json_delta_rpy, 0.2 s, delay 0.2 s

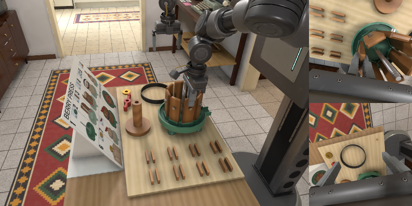R 486 -333 232, 0 0 -100, -100 0 0, 110. L 477 32 168, 4 -1 -100, 0 -100 1, 11. Base. Camera 741 681 672, -15 -79 -60, -98 19 1

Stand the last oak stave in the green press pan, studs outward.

{"left": {"position": {"x": 0.0, "y": -0.1, "z": -0.9}, "grip": 0.00}}
